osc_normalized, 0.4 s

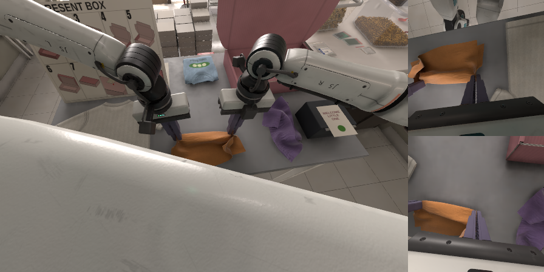R 400 -8 834, -3 8 -100, 39 -92 -8, 3. L 329 163 834, 3 -8 -100, -40 91 -9, 5. Base. Head 15 62. Camera 132 17 1264, 45 12 -88, 26 -97 0

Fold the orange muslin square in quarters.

[0.047, 0.019, -0.089, 0.000, 0.000, 0.000, 0.90, 0.046, 0.020, -0.088, 0.000, 0.000, 0.000, 0.90, 0.000, 0.000, 0.000, 0.000, 0.000]
